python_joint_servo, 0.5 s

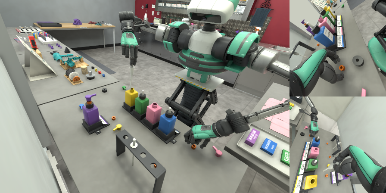R joints 114 64 -93 111 112 -59 -15, 467 -135 324, 5 7 -100, 48 87 8, 1, tips 15 37 125, 24 52 126, 6 54 126, -10 42 58, -21 41 53. L joints 65 81 -86 113 107 -40 -56, 387 253 35, 0 0 -100, -34 94 -1, 43, tips 15 -18 124, 24 -75 126, 6 -75 125, -10 -40 66, -21 -39 60. Torso joints 270. Base. Camera 901 392 561, -61 -59 -53, -73 68 8
right.servo_j([1.990, 1.110, -1.619, 1.943, 1.958, -1.031, -0.256])
right.gripper.move(0.001)
right.move_thumb(0.015, 0.037, 0.125)
right.move_index(0.024, 0.052, 0.126)
right.move_middle(0.006, 0.054, 0.126)
right.move_ring(-0.010, 0.042, 0.058)
right.move_little(-0.021, 0.041, 0.053)
left.servo_j([1.127, 1.414, -1.505, 1.967, 1.874, -0.704, -0.978])
left.gripper.move(0.043)
left.move_thumb(0.015, -0.018, 0.124)
left.move_index(0.024, -0.075, 0.126)
left.move_middle(0.006, -0.075, 0.125)
left.move_ring(-0.010, -0.040, 0.066)
left.move_little(-0.021, -0.039, 0.060)
torso.move(0.270)
base.move(0.000, 0.000, 0.000)

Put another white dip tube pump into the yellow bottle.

right.servo_j([1.933, 1.284, -1.581, 2.019, 2.081, -1.107, -0.509])
right.gripper.move(0.000)
right.move_thumb(0.016, 0.045, 0.122)
right.move_index(0.023, 0.047, 0.125)
right.move_middle(0.006, 0.049, 0.123)
right.move_ring(-0.010, 0.041, 0.059)
left.servo_j([1.126, 1.414, -1.506, 1.966, 1.872, -0.704, -0.977])
left.move_thumb(0.014, -0.018, 0.124)
left.move_ring(-0.010, -0.041, 0.066)
left.move_little(-0.021, -0.039, 0.059)
